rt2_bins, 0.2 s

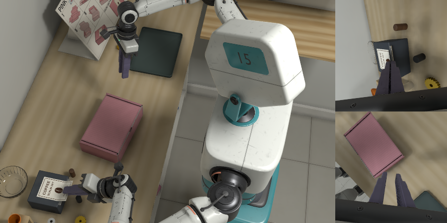R 523 -226 1021, 2 26 -97, 65 -74 -18, 22. L 561 238 912, 81 8 -58, -57 -5 -82, 1. Base. Camera 83 718 2399, 14 -51 -85, -95 -30 2

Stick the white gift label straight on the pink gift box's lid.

0 128 128 128 128 128 128 210 128 128 128 128 128 128 255 128 128 128
